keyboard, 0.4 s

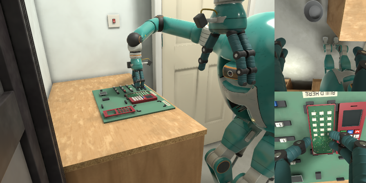R -13 295 912, 2 100 -4, 33 -5 -94, 34, tips 0 -26 145, 12 25 146, -12 25 147. L 198 111 434, 0 100 0, -31 0 95, 126, tips 0 75 145, 12 -74 147, -12 -74 147. Base. Camera 354, -2 33 94, 100 5 0

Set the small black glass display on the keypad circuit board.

R> a69 r9 w11
